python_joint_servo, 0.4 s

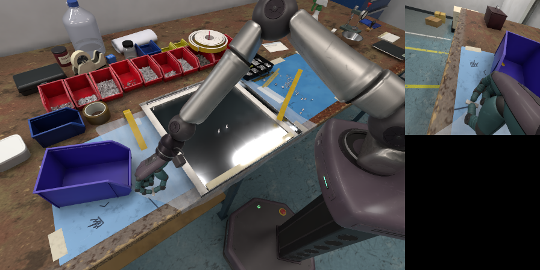R joints 29 73 41 90 13 7 -52, 597 129 51, -16 34 -93, 90 43 1, 0, tips 18 35 106, 19 54 108, 7 44 67, -10 41 59, -21 41 54. Torso joints 879. Camera 431 361 680, 7 -62 -78, -98 -19 6
arm.servo_j([0.511, 1.282, 0.710, 1.568, 0.233, 0.114, -0.910])
arm.gripper.move(0.000)
arm.move_thumb(0.018, 0.035, 0.106)
arm.move_index(0.019, 0.054, 0.108)
arm.move_middle(0.007, 0.044, 0.067)
arm.move_ring(-0.010, 0.041, 0.059)
arm.move_little(-0.021, 0.041, 0.054)
torso.move(0.879)

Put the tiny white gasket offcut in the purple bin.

arm.servo_j([0.512, 1.267, 0.711, 1.574, 0.236, 0.122, -0.904])
arm.move_thumb(0.018, 0.037, 0.105)
arm.move_index(0.019, 0.052, 0.107)
arm.move_middle(0.007, 0.043, 0.067)
arm.move_ring(-0.011, 0.041, 0.060)
arm.move_little(-0.021, 0.041, 0.055)
